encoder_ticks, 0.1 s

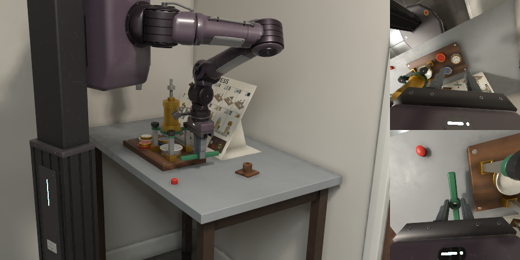R joints 85 39 -120 117 -62 -18 9, 337 -146 63, 0 0 -100, 42 91 0, 27. L joints 122 50 -124 126 -71 12 -63, 386 201 243, -1 0 -100, 72 70 -1, 47. Torso joints 750. Base. Camera -910 -1163 630, 74 61 -29, 64 -76 2
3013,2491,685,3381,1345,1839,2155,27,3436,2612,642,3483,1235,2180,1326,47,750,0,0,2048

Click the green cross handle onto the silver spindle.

3055,2506,722,3344,1308,1911,2199,0,3437,2613,643,3484,1233,2181,1327,47,750,0,0,2048
